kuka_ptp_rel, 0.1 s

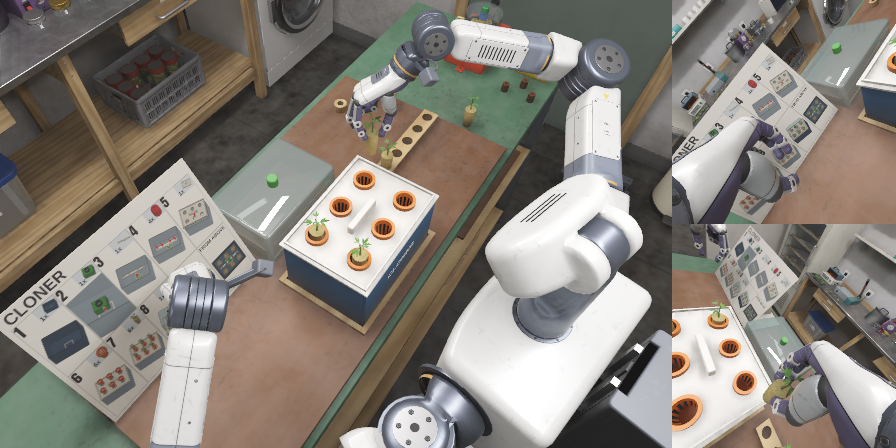R joints 119 56 -99 100 118 -65 1, 522 -177 265, -13 12 -98, 69 73 -1, 21, tips 15 27 124, 24 62 126, 6 64 125, -10 41 60, -21 40 54. L joints 77 72 -49 124 82 -88 35, 469 289 218, -2 1 -100, -97 24 3, 28, tips 15 -25 125, 23 -69 125, 7 -68 125, -10 -40 66, -21 -39 59. Torso joints 644. Base. Camera 37 406 1022, 41 -40 -82, -71 -71 -1

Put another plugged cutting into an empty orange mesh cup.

R: PTP_REL {A1 -0.15, A2 -1.93, A3 0.50, A4 1.63, A5 -1.04, A6 1.43, A7 3.08}
R: GRIP(6.2)
L: GRIP(28.3)
